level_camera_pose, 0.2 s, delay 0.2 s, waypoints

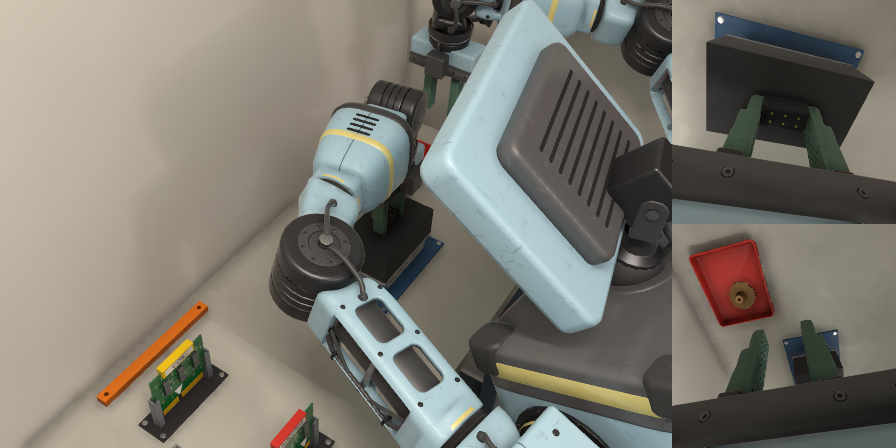R 182 772 1083, 0 100 0, 82 0 -57, 32. L 90 856 897, 1 100 1, 57 -1 82, 39. Base. Camera 964, 1 70 72, 100 -1 0
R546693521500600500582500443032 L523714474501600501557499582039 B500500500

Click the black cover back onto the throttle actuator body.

R545693521500600500583500444032 L522714474501600500557499582000
